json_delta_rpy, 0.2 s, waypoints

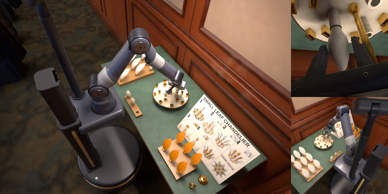R 569 -99 129, 38 28 -88, -59 81 0, 42. Base. Camera -55 -752 1096, 31 55 -78, 88 -48 1

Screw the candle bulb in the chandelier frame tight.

{"arm": {"position": {"x": 0.4, "y": -0.1, "z": -0.5}, "rotation": {"roll": 0.0, "pitch": 0.0, "yaw": 10.0}}}
